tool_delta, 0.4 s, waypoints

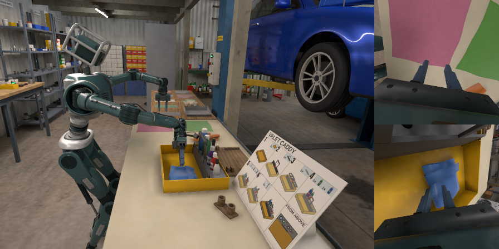R -4 545 1030, 11 77 -63, 11 -64 -76, 26. L -169 438 1662, -1 100 -1, 99 1 16, 40. Base. Camera 588, 1 31 95, 100 -4 0

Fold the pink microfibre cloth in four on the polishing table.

R492507421520499499500 L500500500
